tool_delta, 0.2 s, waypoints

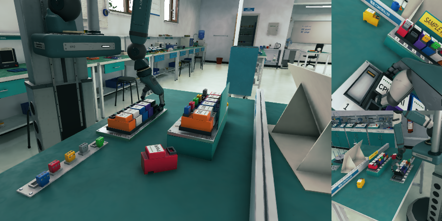R -57 291 886, -24 94 26, 87 33 -37, 59, tips 13 9 123, 20 83 125, 4 84 125. Base. Camera 1128, 1 34 94, 100 -3 0

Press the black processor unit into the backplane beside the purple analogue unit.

R500500495499500499511t501492500i500506500m500505500
